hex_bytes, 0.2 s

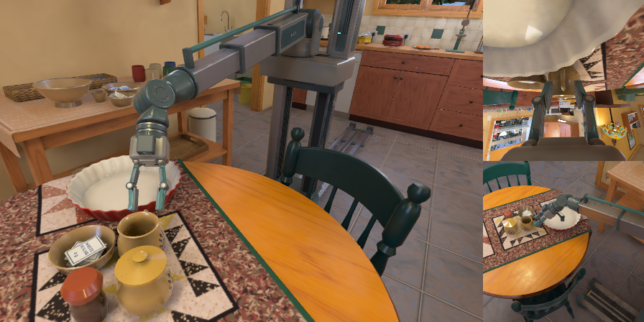R -172 334 438, 6 71 -70, 100 0 9, 38. Camera 1155, 2 47 88, 100 -4 0

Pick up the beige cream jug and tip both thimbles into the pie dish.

81E8048678008008009A1
